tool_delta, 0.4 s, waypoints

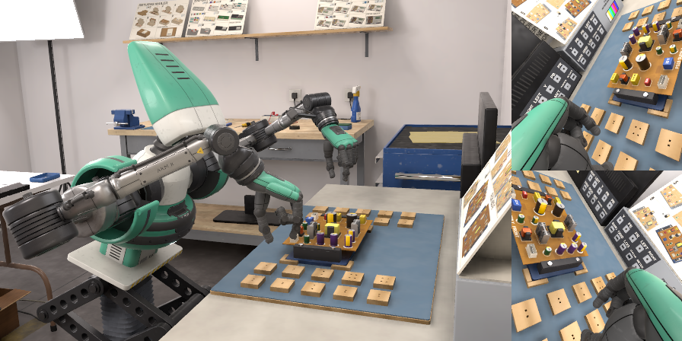R 37 323 960, 3 100 2, 96 -3 27, 18, tips 15 24 124, 15 71 125, 6 43 74, -10 41 66, -22 39 60. L 215 312 1416, 2 100 -3, -51 3 86, 23, tips 15 -20 125, 15 -74 126, 7 -43 74, -10 -40 66, -21 -39 60. Base. Camera 1282, -1 20 98, 100 3 0

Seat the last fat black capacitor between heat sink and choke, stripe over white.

done
